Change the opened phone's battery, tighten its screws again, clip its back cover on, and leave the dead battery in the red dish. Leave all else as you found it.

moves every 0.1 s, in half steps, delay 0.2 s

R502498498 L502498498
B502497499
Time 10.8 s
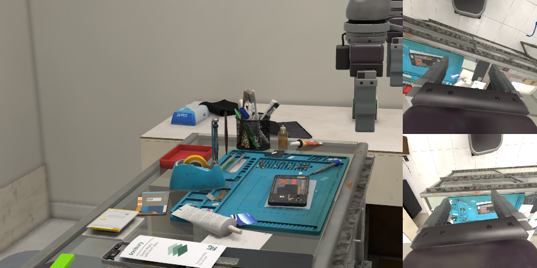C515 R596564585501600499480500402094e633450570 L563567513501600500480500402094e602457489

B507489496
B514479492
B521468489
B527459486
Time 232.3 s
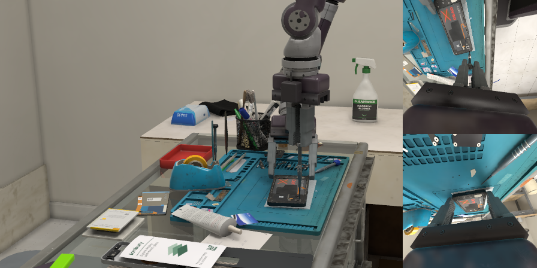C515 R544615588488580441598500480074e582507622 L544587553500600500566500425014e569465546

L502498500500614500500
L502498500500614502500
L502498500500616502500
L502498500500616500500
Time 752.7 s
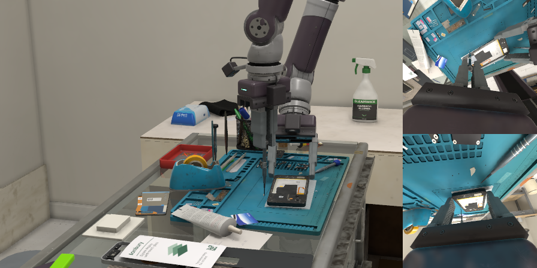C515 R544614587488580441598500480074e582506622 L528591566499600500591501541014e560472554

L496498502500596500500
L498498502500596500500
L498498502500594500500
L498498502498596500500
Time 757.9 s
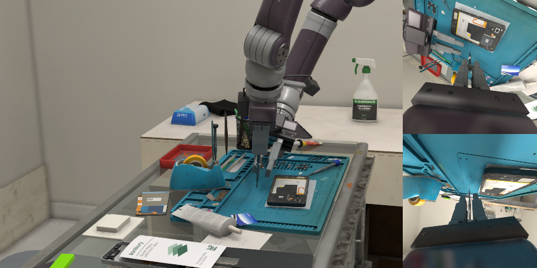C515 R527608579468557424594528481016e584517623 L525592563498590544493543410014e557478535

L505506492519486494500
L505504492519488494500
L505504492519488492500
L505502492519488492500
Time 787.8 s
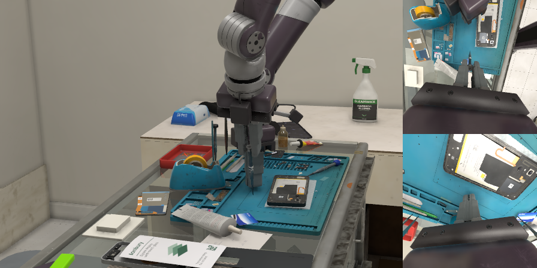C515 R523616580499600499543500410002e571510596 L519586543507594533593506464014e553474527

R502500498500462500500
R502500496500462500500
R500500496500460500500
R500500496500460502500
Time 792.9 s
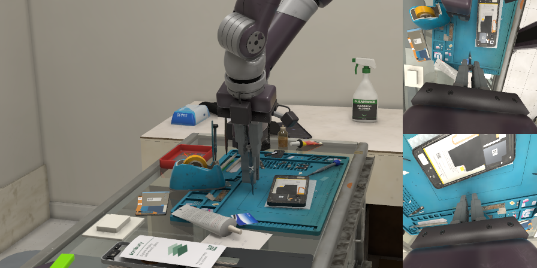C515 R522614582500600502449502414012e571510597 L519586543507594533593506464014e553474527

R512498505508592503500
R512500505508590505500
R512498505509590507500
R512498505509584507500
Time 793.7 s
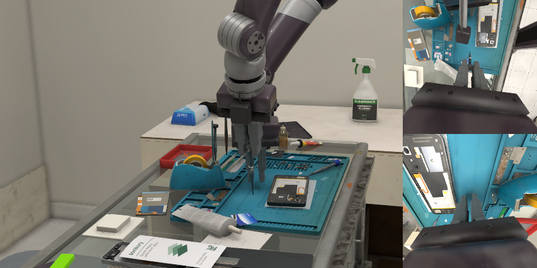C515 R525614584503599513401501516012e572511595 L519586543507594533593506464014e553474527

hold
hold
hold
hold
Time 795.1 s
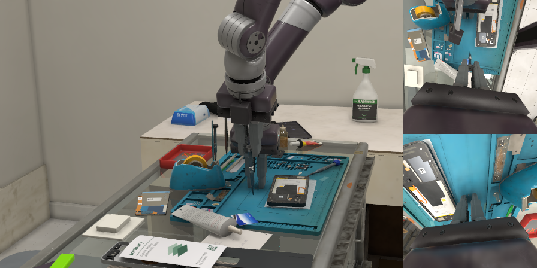C515 R525617584504599513403500525012e572514594 L519586543507594533593506464014e553474527

hold
R504500500
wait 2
R504500502500500500494
hold
R502500502
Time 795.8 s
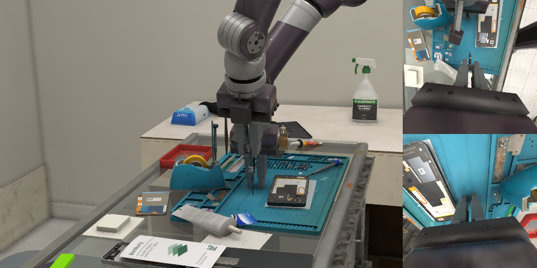C515 R525617584504599513403500525012e572515594 L519586543507594533593506464014e553474527

hold
hold
hold
hold
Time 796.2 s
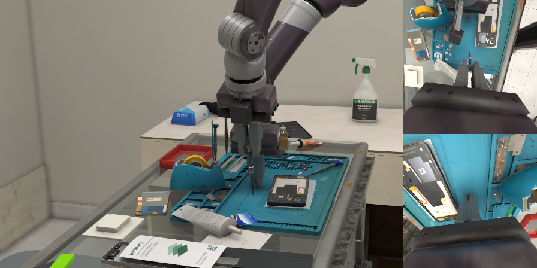C515 R525617584504599513403500525002e572515594 L519586543507594533593506464014e553474527

hold
hold
hold
hold
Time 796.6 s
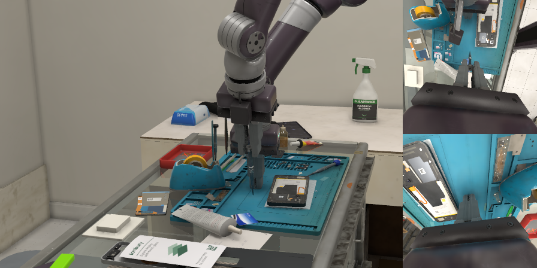C515 R525617584504599513403500525002e572515594 L519586543507594533593506464014e553474527

hold
hold
R502498502
R502496502
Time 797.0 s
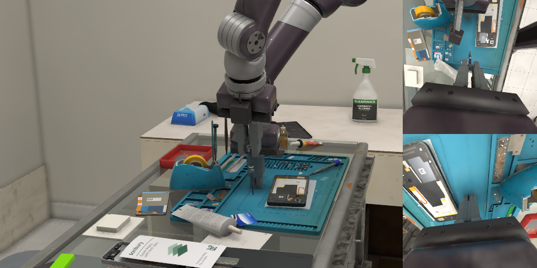C515 R525617584504599513403500525002e572515594 L519586543507594533593506464014e553474527

R502494500
R504492500
R504490500
R504490502
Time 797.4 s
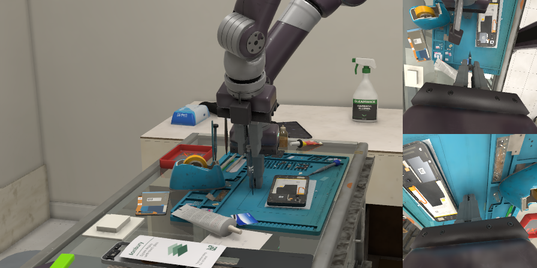C515 R525617584504599513403500525002e572514594 L519586543507594533593506464014e553474527

R504490502
R502490502
R502492500
hold
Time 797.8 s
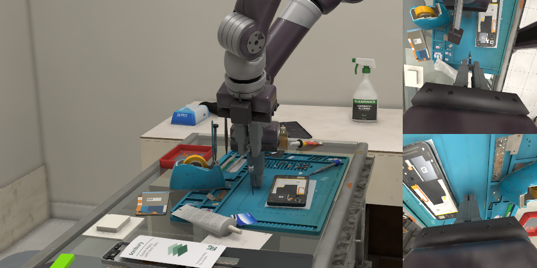C515 R525615584504599513403500525002e572512594 L519586543507594533593506464014e553474527

hold
hold
R504498502494498501500
R504496500485498505500
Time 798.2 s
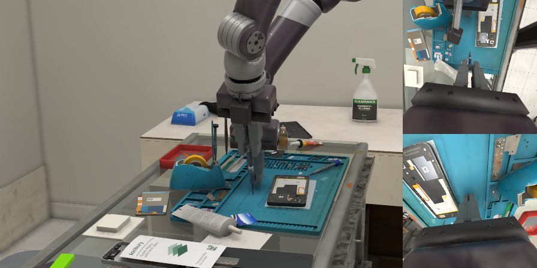C515 R525615584504599513403500525002e572512594 L519586543507594533593506464014e553474527

R502494500473498505500
R502494498465496506500
R502492498463496508500
R504492498463496508500
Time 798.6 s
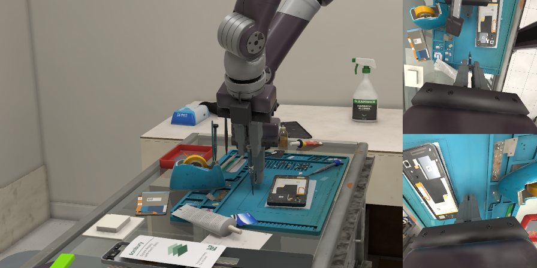C515 R525614583500600497403501523002e571507599 L519586543507594533593506464014e553474527

R502494500465498508500
R502498500467498509500
R502500498467498507500
R502500498467500507500 L504496504
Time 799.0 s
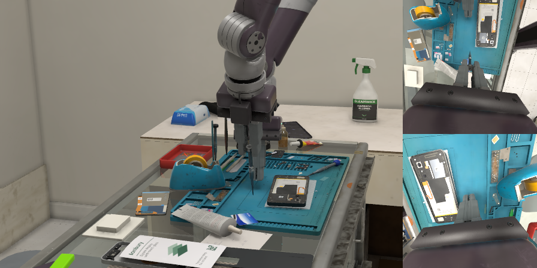C515 R525614583494596473402500521002e571504607 L519586543507594533593506464014e553474527

R502498498465500506500 L504492519
R504500498465500506500 L508484537496500502500
R502500498467500507500 L512476562494500501500
R502498498467500507500 L516470580492500501500
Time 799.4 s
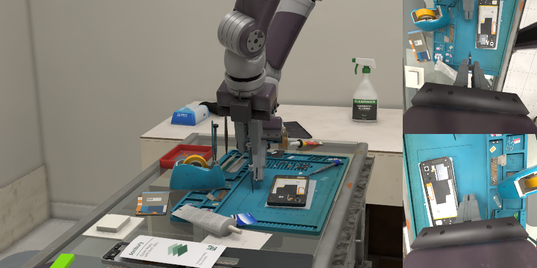C515 R525614582490587452402500521002e570507615 L519585547506594532593506464014e554472530

R502496498467500507500 L514476576494500503500
R504498500467500507500 L514484560496500504500
R504498498467500507500 L511494545496500502500
R502496498469500507500 L510498537496500502500
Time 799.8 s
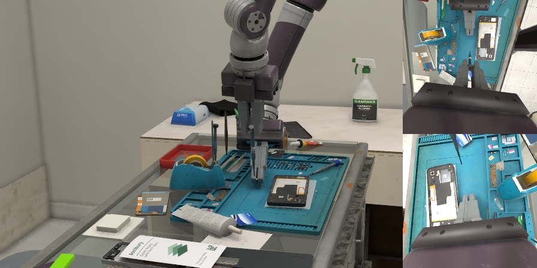C515 R525614582486573433402500521002e570513621 L522581561504596527593506464014e558468540

R502498500475500505500 L509502533498500504500
R502498500483500504500 L511502533498500504500
R504498500492500503500 L511502531496498504500
R504498500 L509502525
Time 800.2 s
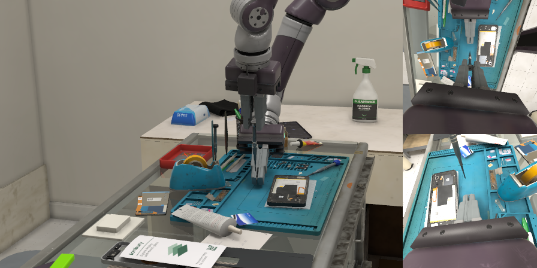C515 R525614581483560422402500521002e570520626 L524581568503597524593507464014e560467546

L506500515500500502500
hold
hold
hold
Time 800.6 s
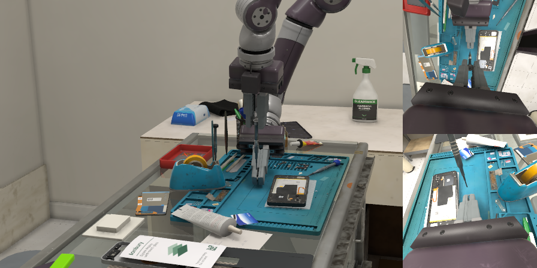C515 R525614581483559421402500521002e570521626 L525582572501597523593507464014e560467548

hold
hold
L504504502
L506510505
L505512507
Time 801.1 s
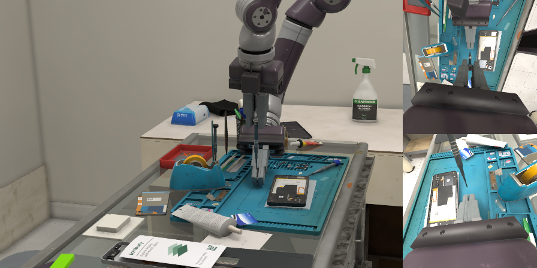C515 R525614581483559421402500521002e570520626 L525582572501597523593507464014e560467548

L503510506
L504508504
L504506502
L504504502
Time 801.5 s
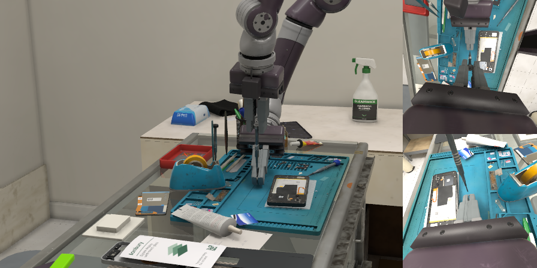C515 R525614581483559421402500521002e570520626 L525585573501597523593507464014e559469549

L502502502
hold
hold
hold
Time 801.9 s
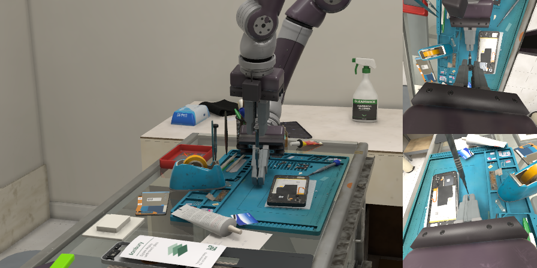C515 R525614581483559421402500521002e570520626 L525586573501597523593507464014e559470550

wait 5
L504500500
hold
L504500500
L502500500
L502500500
hold
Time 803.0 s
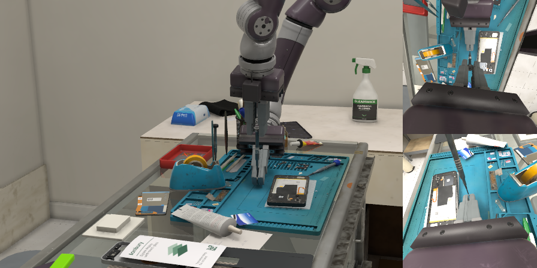C515 R525614581483559421402500521002e570520626 L525586573501597523593507464014e559470550

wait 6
L504500500
hold
hold
hold
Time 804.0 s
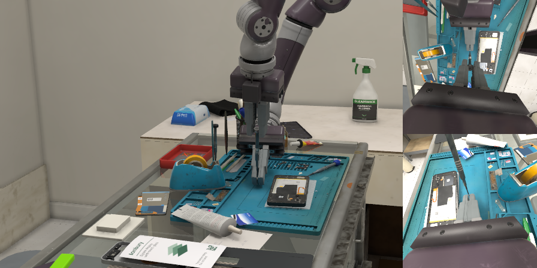C515 R525614581483559421402500521002e570520626 L525586573501597523593507464014e558470550

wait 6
R502498500500500500506
hold
R502498500500500500507
hold
hold
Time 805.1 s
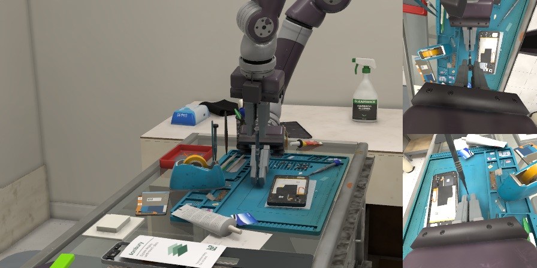C515 R525614581483559421402500521014e570521626 L525586573501597523593507464014e558470550

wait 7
R507488513 L501490492498498500500
R514480524502500500500 L500482484498496500500
R529472529510500499500 L501482486496488498500
R547470527519500496540 L507490493494478495500
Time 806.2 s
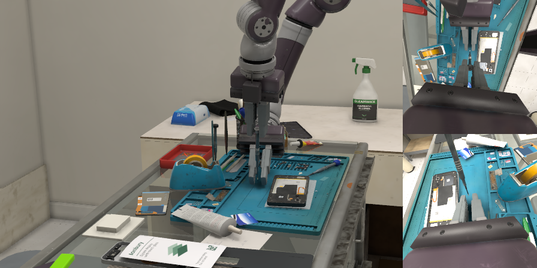C515 R525613583483559421402500521014e570518628 L525585572501597522593507465014e559469549

R560472522527500495540 L509496495494472495500
R567474517529500493540 L506498497494470495500
R563480513527498493540 L506498497492470495500
R553488512523498494539 L506498497492470495500
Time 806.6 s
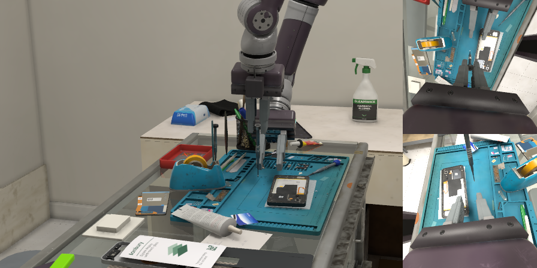C515 R535607588484570430402499522055e574502627 L526584570501598519598503480014e560468549

R533504508517498496500 L506498497492470497500
R516516502 L508498499494470497500
R506514501502500498500 L508500499494468495500
L506500497492468495500
